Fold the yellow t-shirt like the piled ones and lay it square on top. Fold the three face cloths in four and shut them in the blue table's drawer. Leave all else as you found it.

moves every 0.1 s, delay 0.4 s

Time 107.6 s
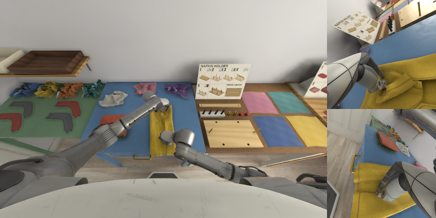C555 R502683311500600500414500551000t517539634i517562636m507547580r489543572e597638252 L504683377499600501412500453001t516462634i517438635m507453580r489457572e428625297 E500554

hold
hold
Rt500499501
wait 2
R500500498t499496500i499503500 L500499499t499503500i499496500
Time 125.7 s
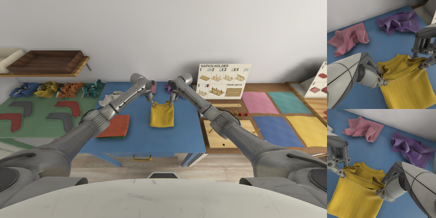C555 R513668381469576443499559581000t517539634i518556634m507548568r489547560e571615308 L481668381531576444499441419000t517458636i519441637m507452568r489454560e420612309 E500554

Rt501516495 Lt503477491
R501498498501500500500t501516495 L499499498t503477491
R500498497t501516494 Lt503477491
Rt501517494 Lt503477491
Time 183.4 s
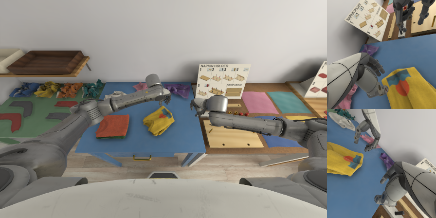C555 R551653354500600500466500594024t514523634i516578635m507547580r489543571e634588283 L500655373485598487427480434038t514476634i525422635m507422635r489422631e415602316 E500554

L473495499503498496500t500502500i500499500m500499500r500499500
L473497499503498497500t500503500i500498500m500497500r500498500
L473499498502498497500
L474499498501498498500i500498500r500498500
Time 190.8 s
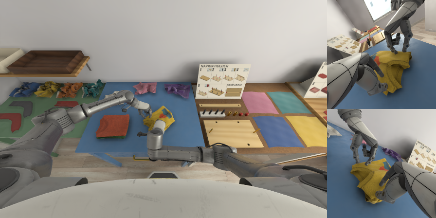C555 R489677332490598514532489594007t516534634i516568635m507547580r489543571e571637278 L470679358511598486401510496010t516468634i517432635m507453581r489457571e389600303 E500554

Lt500491497m500500497r500500497
Lt499498500i500502500m500500497r500500497
Rt500499500 Lt499501501i500499501m500500497r500500497
R502500499 L501498500t499502501i500497502m500500497r500499497
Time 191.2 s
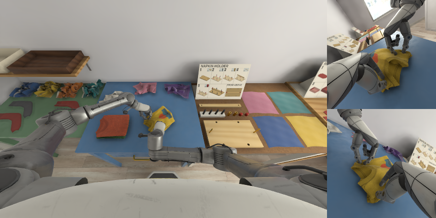C555 R489681333490598515531489594007t516534634i516568635m507547580r489543571e571637277 L470682358511598486401510496000t517459632i518444632m507453577r489457569e391602303 E500554

Lt499502501i499497502m500500497r500499497
Lt499503501i499496502m500500497
Lt499503501m500500499r500499500
Lm500500502r500500502
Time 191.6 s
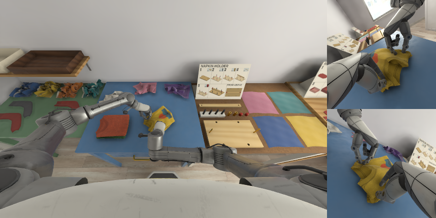C555 R489681333490598514531489594007t516534634i516568635m507547580r489543571e571637277 L470682358510598486401510496000t517459632i518445632m507453574r489456565e391602302 E500554

Lm500500503r500500503
Lt499502501i499498501m500500504r500501503
Rt500500501 L501500499m500500503r500501503
R501500500 Lm500500503
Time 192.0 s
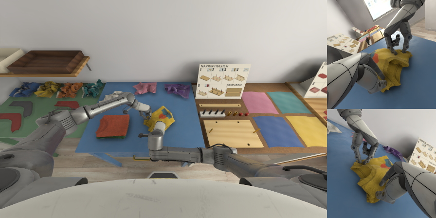C555 R489681333489598514531489594007t516534634i516568635m507547580r489543571e572637277 L470682358510599486401510496000t517461633i518442634m507453571r489455563e391602303 E500554

L501501499r500500502
Lm500500502
R501500499 Li500499500r500500502
R501501499
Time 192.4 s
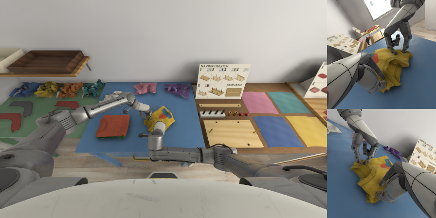C555 R489681333490598514531489594007t516534634i516568635m507547580r489543571e572637277 L470682358511599486401510496000t516462634i518441635m507453576r489456567e391602303 E500554

hold
Rt500499499 L501501498
hold
Lm500500501
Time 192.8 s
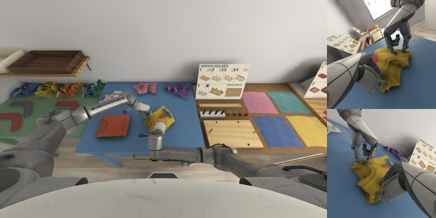C555 R489681333490598514531489594007t516534635i516567635m507547580r489543571e572637277 L470682359511599486401510496000t516462634i518441635m507453578r489456569e391602303 E500554

hold
Rt500501500i500499500 L501500499
Rt500505499i501495499m500500499r500500499
Rt501510497i502490497m500500496r500500497
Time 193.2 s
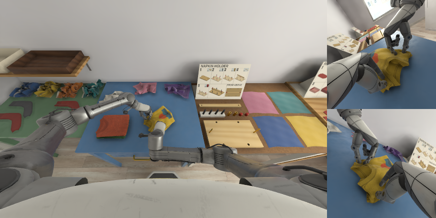C555 R489681333490598514531489594008t516534634i516567635m507547580r489543571e572637277 L470682358511599486401510496000t516462634i518441635m507453579r489456570e391602303 E500554

Rt501510497
Rt500505499i500496499m500500496r500500497
Rt499500500m500500497r500500497
Rt499498501i499501501m500500497r500500497
Rt499498501i500502501m500500497r500500497
Rt499498501m500500497r500501498
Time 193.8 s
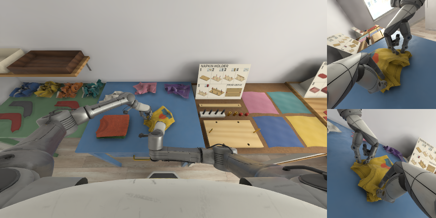C555 R489682333490598514531489594000t517541632i518559633m507547577r489543569e572637277 L470682358510599486401510496000t516462634i518441635m507453579r489456570e391602303 E500554

Rt499498501i499502501m500500499
Ri499502501m500500501r500501501
Rm500500503r500500502
Rm500500503r500500503
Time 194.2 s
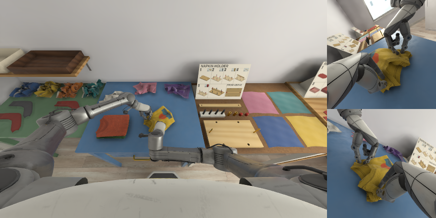C555 R489682333490598514531489594000t517540633i518560634m507547572r489544565e572637277 L470682358510599486401510496000t516462634i518441635m507453579r489456570e391602303 E500554

Rm500500503
Rm500500503r500500502
Ri500501500
Rr500499502
Rm500500501
Rt500499500
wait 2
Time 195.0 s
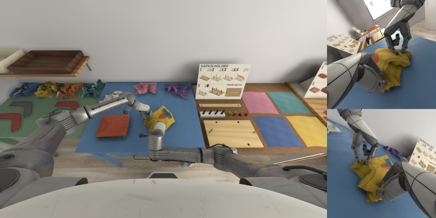C555 R489681333490598514531489594000t517538634i517563635m507547577r489544569e572637277 L470682358510599486401510496000t516462634i518441635m507453579r489456570e391602303 E500554

Rm500500501
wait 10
R504500495500498500500 L498501498500498500500
R507501491500497500500 L496501496500496500500
R510501489499496500500 L497500495500496500500
R510501490499496500500 L499501494500496500500
R510502492500494500500 L501501493500494500500
R509501493500492500500 L502500491500492501500
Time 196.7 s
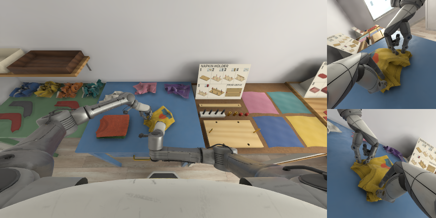C555 R490682332489598514530489595001t517538633i517563635m507547579r489543569e572637277 L470682358511598486401510495000t517462634i518441635m507453579r489456570e391602302 E500554

R510501492500492501500t500499501 L502501488500492501500
R510502492500492501500 L503501486500492500500
R511502493500492500500 L504500485500492500500
R511502493500493500500 L504500485500493500500
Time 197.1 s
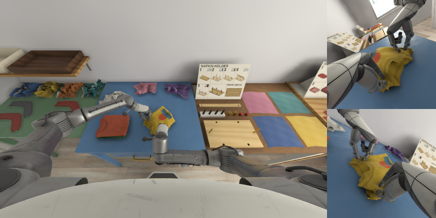C555 R493682329489598513524490597001t517538633i517563635m507547579r489543569e579637275 L469682357512598487401510488000t517462634i518440635m507453579r489456570e388603300 E500554

R511503493500494500500 L504500485500494500500
R510502493499495500500 L503500485500494500500
R510503494499495500500 L503500484500494500500
R510503494500494500500 L504500485500494500500
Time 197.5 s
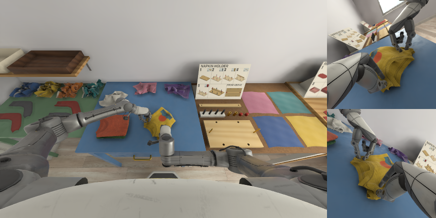C555 R497683326487598512512490599000t517539634i517564635m507547579r489543569e587635275 L470682352512599489403509476000t517462634i518440635m507453579r489456570e383603295 E500554

R510503493500494500500 L504500485500495500500
R510503493500494500500 L504499485500495499500
R509503493499494499500 L504500485500494500500
R509503493499494499500 L504500485500493500500
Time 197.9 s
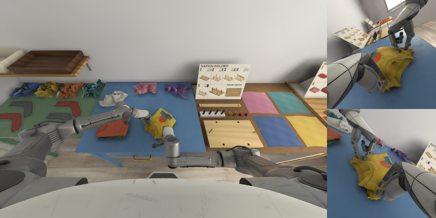C555 R501683323485598510504490599000t517539634i517564635m507547579r489543569e594632274 L471682347513599490406509468000t517462634i518440635m507453579r489456570e380606289 E500554

R509503493500494500500 L504499485500493500500
R509503493500494500500 L504500485500494500500
R508503492499494500500 L504500485501494500500
R508503493499494500500 L503500485501494500500
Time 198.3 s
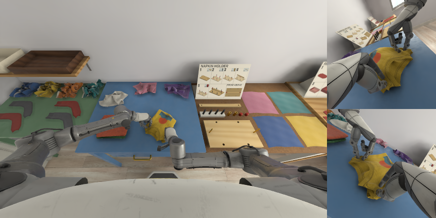C555 R504683321485598509495490599000t517540634i517564635m507547579r489543569e600630274 L472682341514599491409509460000t516462634i518440635m507453579r489456570e378609282 E500554

R508503493500494500500 L503500485500494500500
R507503493500494500500 L504501485500494500500
R507503494500495500500 L504502485500494500500
R507503494499495499500 L504502485500494500500
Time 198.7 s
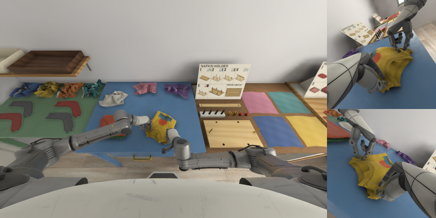C555 R507683319484598508486490598000t517540634i517564635m507547579r489543569e606627274 L473682335515599492413510452000t516462634i518440635m507453579r489456570e378615274 E500554

R507503493499494499500 L503501485500494500500
R507503493500494500500 L503501485500494500500
R506503493500494500500 L503501485500494500500
R505503493499494500500 L503501485500494500500
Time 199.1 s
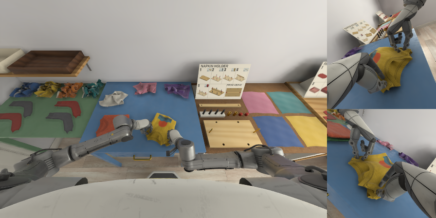C555 R510683316483598507478489597000t517540634i517564635m507547579r489543569e610624273 L475682330516599494417510445000t517462634i518440635m507453579r489456570e379620265 E500554

R505503493499494500500 L503501484500493501500
R505503493500494500500 L503501484500493501500
R505503493500494500500 L502501485500494500500
R504503492499494499500 L502501485500495500500
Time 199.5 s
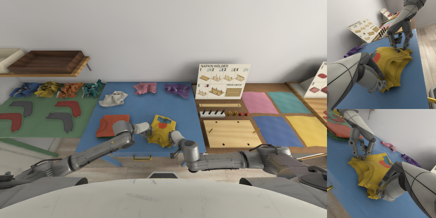C555 R512683314483598505469489595000t517540634i517565635m507547579r489543569e614621273 L476682324517598495422510438000t517462634i518440635m507453579r489456570e381625255 E500554

R504503492499495499500 L502501485500495500500
R504502492500496500500 L502500485500495500500
R503503491500496500500 L502500485500495500500
R503503491499496500500 L502501485500495500500
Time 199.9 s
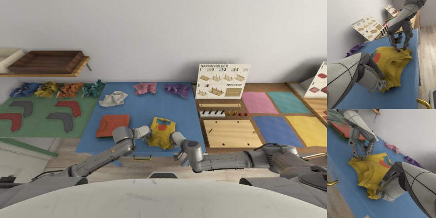C555 R514683312482598504461489591000t517540634i517565635m507547579r489543569e618618273 L476682318517598497428510431000t517462634i518440635m507453579r489456570e384629245 E500554

R503502491499495500500 L502501485500496501500
R503502492500495500500 L502500485500496501500
R503502492500495500500 L502501485500495500500
R502502491500495499500 L502501484500495500500
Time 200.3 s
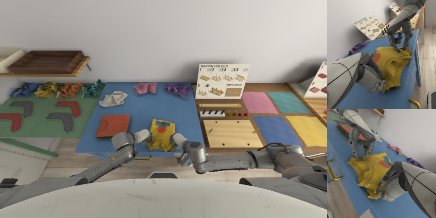C555 R515683309482598503455489589000t517540634i517565635m507547579r489543569e620616273 L477682313517598498434510426000t517462634i518440635m507453579r489456570e387631236 E500554

R502502490499495499500 L502500484500495500500
R501502491499496500500 L501501486500495500500
L500501491
R500502497500499500500
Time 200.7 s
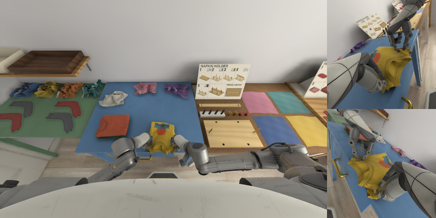C555 R516683305482598501449489585000t517540634i517565635m507547579r489543569e623614272 L478682307517599499438510422000t517462634i518440635m507453579r489456570e391633227 E500554

hold
hold
hold
hold
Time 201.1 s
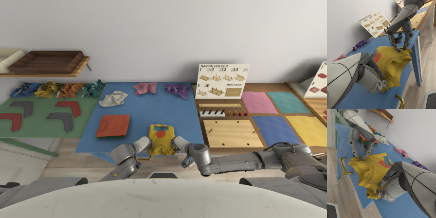C555 R516683303482598500444490582000t517540634i517564635m507547579r489543569e624613273 L478682302517598500443510418000t517462634i518440635m507453579r489456570e395634219 E500554

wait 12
R499496499r500500501 L500494499
R500490499500501500500i500499500 L500488499500499500500i500499501r500500501
R500488499502504502500t499494500i499504500m500500501r500500501 L499487499502496498500t499504501i499494501m500500501
R500489498503508504500t500497500i500502500r500500501 L499489498503492496500t500501500i499495500r500500501
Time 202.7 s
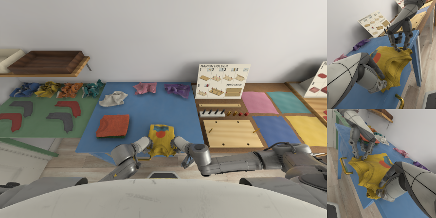C555 R516683303482598500443490582000t517540634i517564635m507547579r489543569e624612273 L478682302517598500443510418000t517462634i518440635m507453579r489456570e395634219 E500554

R499491495504511506500t499495500i499505500e500512476 L499491495505488494500t499504500i499493500r500500501
R499491494505513507500t500499500i500502500e498515470 L499492493506486493500t500499500i500499500
R499491492506514507500t499496500i499505500e495517465 L498493493506485493500t500503500i500497500
R498492491506515507500t500499500i500502500e493518463 L497493492506486493500t500501500
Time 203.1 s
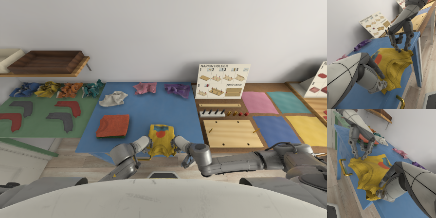C555 R516679302481598501446489583003t516537634i517564635m507547579r489543570e625612271 L478678302518598501445511417002t516463634i517438636m507453579r489456570e395634217 E500554

R497493491506515507500t499495500i499505500e490518464 L497494491506486493500t499505500i499495500
R496493490506515507500t500498500i500502500e488517465 L497494491506485493500t500501500i500499500
R496494490507514507500t499495500i500505500 L498495490506485493500t499504500i499496500
R496496490507514507500t500499500i500501500 L499497490506486493500t500501500i500499500
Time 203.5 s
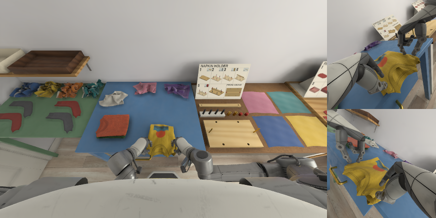C555 R516675301473596511463479590009t516533634i517568635m507547580r489543571e624618259 L478674301527596512464522409006t516465634i517434636m507453580r489456571e405633200 E500554

R496499490508511506500t499496500i500504500 L499499490508488494500t499504500i499495500
R495501490511508505500t500498500i500501500 L499501491511492496500t500501500i500499500
R495505490514504502500t499495500i500505500 L500506490514496498500t499504500i500496500
R495508490515501501500t499493500i500507500e492506492 L501509490515499499500t499506500i500494500
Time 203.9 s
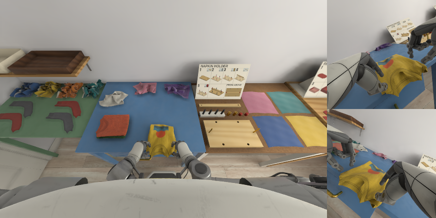C555 R514672298468591526486468594015t515529634i516572635m507547580r489543571e620625245 L477672298532591526486532406011t515469634i517431635m507453580r489456571e423629182 E500554

R496507494510500500500 L501506493511499500500t499509500i500491500
L500502498
Li500496500
hold
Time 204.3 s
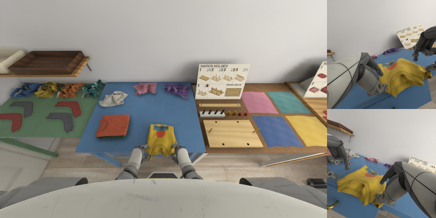C554 R513673295466583544500453588020t514526634i517575635m507547580r489543571e614630234 L477672295534583544500546411015t515471634i516427635m507453580r489456571e442621170 E500554

Le501498498
L499500500e505497498
Le509496497
Le514494497
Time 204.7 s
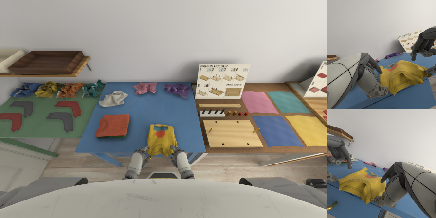C554 R512674293466579551500446584029t514520634i516582635m507547580r489543571e613630234 L477673293533579552501555416028t514480634i516419635m507453580r489456571e448619167 E500554

Le519493496
R499504497505500500500t500498500i500502500 L501505498504501500500t500503500i500497500e504496495
R497511493511500500500t500499500i499500500 L502512494511501500500t500499500i500501500e477499498
R495519490516500500500t500497500i500503500 L502518491516500500500t500503500i500498500e446507505
R493523489517500500500t500499500i500501500 L508524487519501500500t500500499i500501500e426515517
R492525490517500500500t499497500i500504500 L507532484520499500500t500504500i500496500e428520530
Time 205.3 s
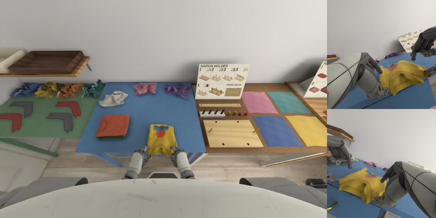C554 R512674293466579551500446584029t513520634i516582635m507547580r489543571e613630234 L477673293534579552501555416029t514480634i516418635m507453580r489456571e448619167 E500554

R492527490517500500500t499495500i500505500 L500534486517499501500t499505500i500494500
R495521492512499500500t499496500i500504500 L502522492513501500500
R499510496505499500500 Li500497500
hold
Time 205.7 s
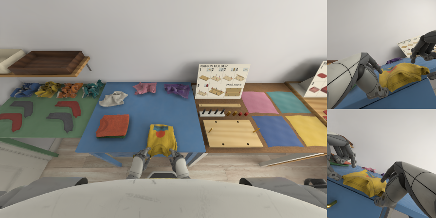C554 R510680291466567566500430571032t513518634i516584635m507547580r489543571e607634234 L479678292535567566500570429031t513482634i516417635m507453580r489456571e433621170 E500554

R500500500 L501500500
hold
hold
hold
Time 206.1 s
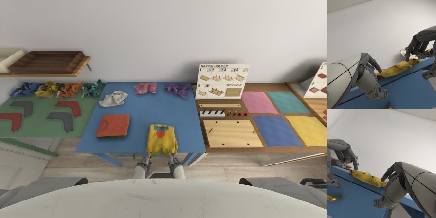C555 R509688288465554577500418557038t512513634i516588635m507547580r489543571e600638234 L479688288534554577501582443038t513486634i516411635m507453580r489456571e421628181 E500554

R499500501 L499500500
hold
hold
L500500501
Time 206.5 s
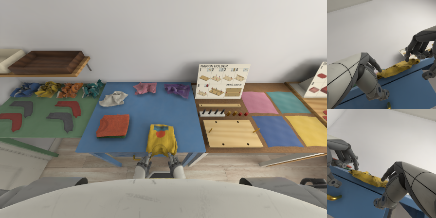C554 R508688288465554577500418558038t512513634i516588635m507547580r489543571e600638235 L479688288534554577500582442039t512487634i516411635m507453580r489456571e421628181 E500554

R500500505 L500500506
R499499510 L501499510
R499499512 L501499512
R499499512 L501499512
R499498512 L501499512
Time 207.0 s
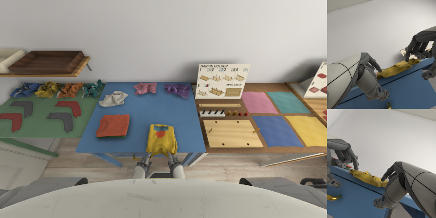C554 R508688288465554577500418558038t512513634i516588635m507547580r489543571e599638235 L479688288534554577500582442039t512487634i516411635m507453580r489456571e421628181 E500554

R498498512 L502499512
R499498512 L502498512
R499498512 L501498512
R499497511 L501497511
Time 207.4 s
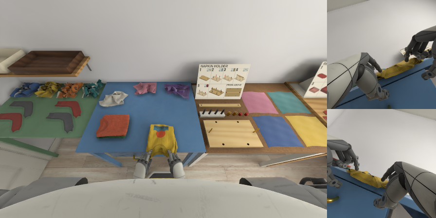C555 R508688292465554577500418558038t512513634i516588635m507547580r489543571e599638237 L479688293534554577500582442039t512487634i516411635m507453580r489456571e422630183 E500554

R499496510t500502500i500498500 L501497510t500499500i500502500
R499495505t500504500i500496500 L500496506t500497500i500503500
R500495501t501509499i501492499m500500498r500500498 L500495501t500492499i500508499m500500498r500500498
R500495498t500502500i500498500m499500500r500500501 L500494498t500499500i500502500m499500500r500501500
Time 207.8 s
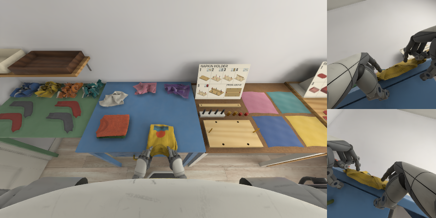C555 R507688298465554577500418558038t512513634i516588635m507547580r489543571e599638240 L480687298534554577500582442039t512487634i516411635m507453580r489456571e424631185 E500554

R500494498t500501500i500497500r500500501 L500494498t500499500i500502500r500501500
R500495498t500505500i500494500m500500499r500500499 L499495498t500495500i501506500m500500499r500500499
R501497498t500506499i500492499m500500497r500500497 L499496498t500493499i500509499m501500496r500500497
R500498498t501509499i501491499 L500498498t500491499i500510499r500500497
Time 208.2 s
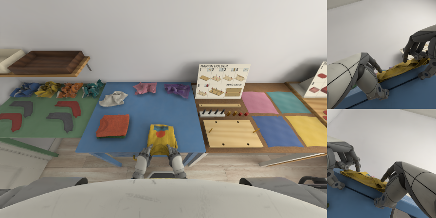C555 R507686300465554576500418558033t513517634i516584635m507547580r489543571e600638241 L481686300534554577500582442035t513485634i516415635m507453580r489456571e425632186 E500554

R500499498t500499500i500501500m500500502r500500502 L500499498t500501500i499499500m500500502r500500502
R500499498t500501501i499501501 Lt500500501i500498501
R500500498t500501500i499500500r500500502 L499500498t500498501i500499501
R500500498t500508499i500492499m500500498r500501498 Li500503500
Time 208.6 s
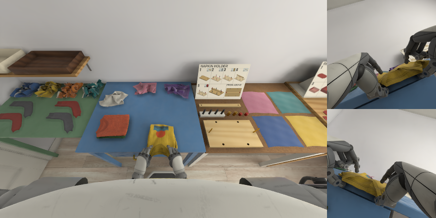C555 R507684300465554577500418558025t514521634i517578635m507547578r489543570e601638240 L480684300534554577500582442026t514480634i517422635m507453578r489457570e425631184 E500554

R500500498t500501500i500500501m500500501r500501500 L500501498t501495500i500505500m500500501
R500500498t500502501i500499501r500500501 L500501498i500503500
R500500498t500499500 L500500498t501493499i501507499m500500499r500500498
R500500498t501507499i501492498m500500499r500500499 L499500498t500498500i499502500m500500501r500499500
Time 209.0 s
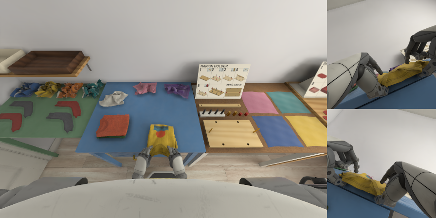C555 R507684299465554577500418558022t514524634i516577635m507547579r489543571e601637240 L480684299534554577500582442024t514477634i517422635m507453579r489457571e425631184 E500554

R500501498t501502500i500496500m500501500r500499500 L499500498t501496500i500504500m500500501r500500501
R500501498t501503500i500496500r500499500 L499500497i499503501m500500501r500500501
R500500498t500502501i499498501m500500501r500500501 Lt500496500i500505500
R500500498i500496500 L500501498t500497500i500504500
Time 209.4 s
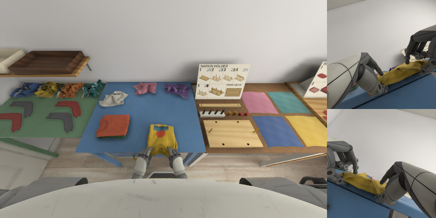C555 R508684298465554577500418558018t515527634i516575636m507547580r489544571e601637240 L480684298534554577500582442016t515472634i517427635m507453580r489457571e424630184 E500554

R500501498t500503500i500495500 L500501498t501496500i501505499
Rt501505500i501495500 L500501498
R500500498i501495500 L499500498t501496500i501505500
R500500498t500504500i500496500 L499501498
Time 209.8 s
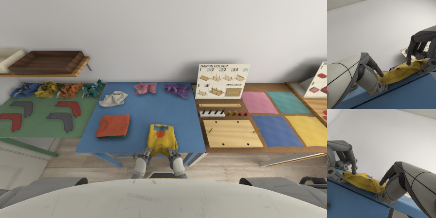C555 R508684297465554577500418558012t515531634i517570635m507547580r489543571e601638239 L480684297534554577500582442010t515468634i516432636m507453581r489457572e424630183 E500554

R500501498t501504500i500495500 Lt500496500i500504500
Rt501504500i500495500 L500501498t500496500i500506500
R500501499t501504500i501494500 Lt501496500i501507499
Rt501504500i501494499 Lt501495500i501508499
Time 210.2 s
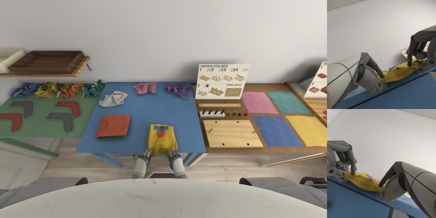C555 R508685297465554577500418558004t516535634i517564636m507547580r489544572e601638239 L480685297534554577500582442004t516464634i517436635m507453580r489457571e424630183 E500554

R500500499t501504500i501493498 Lt501494500i501505499
Rt501505500i501493498 Lt501493500
Rt501506500i500498500 Lt501492499
Rt501508499 Lt502491499
